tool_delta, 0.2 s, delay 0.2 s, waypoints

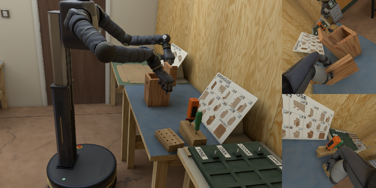R 170 510 1241, 2 100 2, 83 -1 -56, 0, tips 21 44 80, 18 46 124, 6 43 75, -10 40 66, -22 38 59. L 214 514 1738, -1 100 -1, -25 1 97, 12, tips 15 -33 124, 24 -60 126, 6 -61 125, -10 -40 60, -21 -40 54. Base. Camera 723, 2 39 92, 100 -6 0

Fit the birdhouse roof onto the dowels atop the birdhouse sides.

R499500500500499499500t500501500i500502501m500500500r500500501l500500500 L502500444499500501488t503476490i498513495m499511495r500499498l500499498 B500500500
